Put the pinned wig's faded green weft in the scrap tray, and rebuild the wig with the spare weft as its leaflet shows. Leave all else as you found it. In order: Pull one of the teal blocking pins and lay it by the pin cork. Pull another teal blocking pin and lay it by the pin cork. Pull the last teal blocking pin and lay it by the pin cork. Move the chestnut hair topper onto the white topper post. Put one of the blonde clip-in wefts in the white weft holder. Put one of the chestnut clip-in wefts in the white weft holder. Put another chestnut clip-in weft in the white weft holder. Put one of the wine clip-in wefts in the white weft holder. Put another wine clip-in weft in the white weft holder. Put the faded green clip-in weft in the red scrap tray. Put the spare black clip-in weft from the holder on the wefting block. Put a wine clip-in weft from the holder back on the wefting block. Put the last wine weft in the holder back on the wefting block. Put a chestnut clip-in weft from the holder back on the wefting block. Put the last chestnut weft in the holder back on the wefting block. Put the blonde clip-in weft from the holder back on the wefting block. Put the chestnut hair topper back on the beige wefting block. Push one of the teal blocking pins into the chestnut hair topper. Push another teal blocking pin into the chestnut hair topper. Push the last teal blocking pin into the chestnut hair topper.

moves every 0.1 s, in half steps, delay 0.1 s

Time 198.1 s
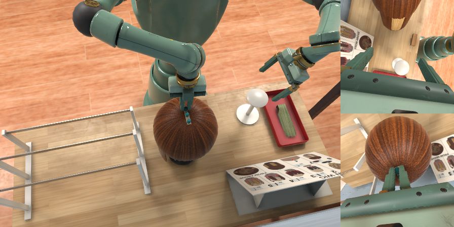C564 R512706348501598478600500506011e444641384 L582703369451587490480500598110e637672439

hold
hold
R500494500
R500476500
R499456503500500500540
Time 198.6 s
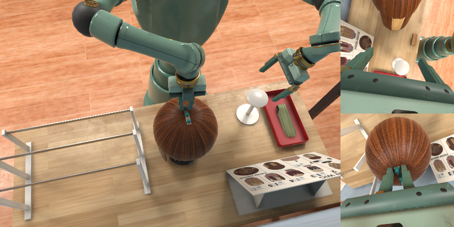C564 R512705348502598479600500506021e444641385 L582703368451587490480500598110e637672439

R490442521500500500540
R481436540501500502540
R476432550500500500540
R478438549500500500535
R485462532
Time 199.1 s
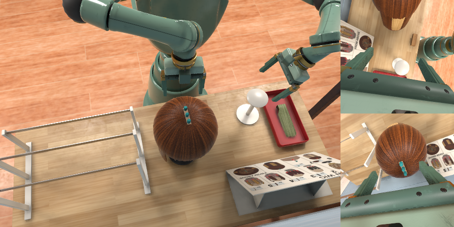C564 R508690356502598479600499506110e440633389 L582703368451587490480500598110e637672439

R495484513
hold
R500500500
hold
hold
